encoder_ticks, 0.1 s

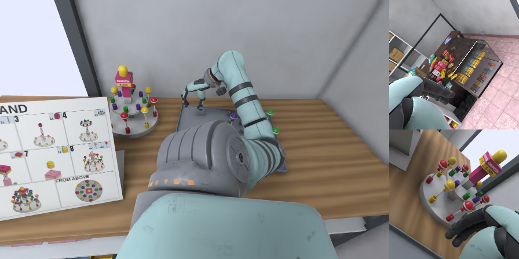R joints -36 34 81 103 117 -113 -1, 65 -654 138, 1 0 -100, 98 -21 1, 34, tips 13 16 105, 20 63 106, 5 62 106. L joints 106 93 -55 112 135 -113 84, 415 292 456, 1 0 -100, -100 0 -1, 81, tips 13 10 103, 18 -89 104, 3 -90 105. Torso joints 281. Base. Head -85 44. Camera 42 -83 564, 1 -72 -69, -99 -9 9
1644,2438,2972,3215,3381,759,2037,34,13,16,105,20,63,106,5,62,106,3255,3108,1419,3325,3580,760,3005,81,13,10,103,18,-89,104,3,-90,105,281,0,0,2048,1083,2544

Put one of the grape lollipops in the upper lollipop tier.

1617,2398,3017,3214,3350,770,2055,34,13,16,105,19,62,106,5,62,106,3256,3108,1419,3324,3580,759,3005,81,13,10,103,18,-89,104,3,-90,105,281,0,0,2048,1083,2544
